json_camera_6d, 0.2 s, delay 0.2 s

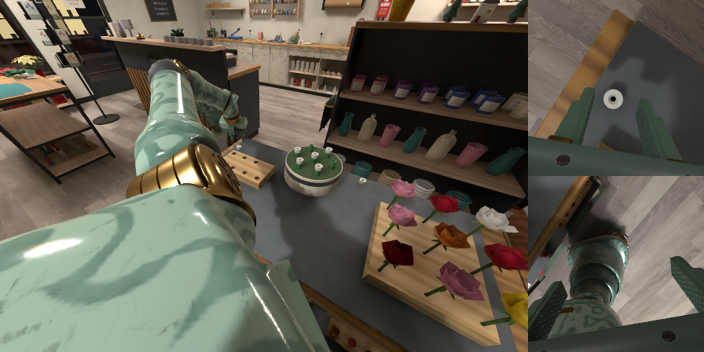R 336 278 5, 0 74 68, 34 64 -69, 110. L -125 -184 850, 6 45 89, 98 15 -14, 45. Base. Head 70 43. Camera 511, 0 -74 -68
{"right": {"position": [0.336, 0.278, 0.005], "rotation": [0.940, -0.230, 0.253, 0.342, 0.636, -0.692], "gripper": 0.110}, "left": {"position": [-0.125, -0.184, 0.850], "rotation": [0.191, -0.879, 0.436, 0.980, 0.146, -0.136], "gripper": 0.045}, "base": [0.000, 0.000, 0.000], "head": [1.219, 0.742]}

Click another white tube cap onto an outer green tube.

{"right": {"position": [0.336, 0.278, 0.005], "rotation": [0.940, -0.231, 0.253, 0.342, 0.636, -0.692], "gripper": 0.110}, "left": {"position": [-0.126, -0.166, 0.865], "rotation": [0.191, -0.880, 0.435, 0.980, 0.147, -0.134], "gripper": 0.045}, "base": [0.000, 0.000, 0.000], "head": [1.217, 0.742]}
